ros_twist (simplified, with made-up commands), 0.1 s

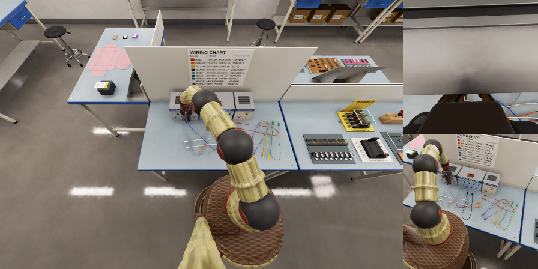R 695 309 49, 3 0 -100, 1 -100 0, 11. Base. Head 0 63. Camera 44 197 1083, 45 0 -90, 0 -100 0

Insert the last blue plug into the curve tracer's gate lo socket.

twist: {linear: {x: 0.000, y: 0.000, z: 0.000}, angular: {x: 0.00, y: 0.00, z: 0.00}}
gripper: {position: 0.025}
cmd_vel: {linear: {x: 0.000, y: 0.000}, angular: {z: 0.00}}
head: {pan: 0.00, tilt: 0.00}
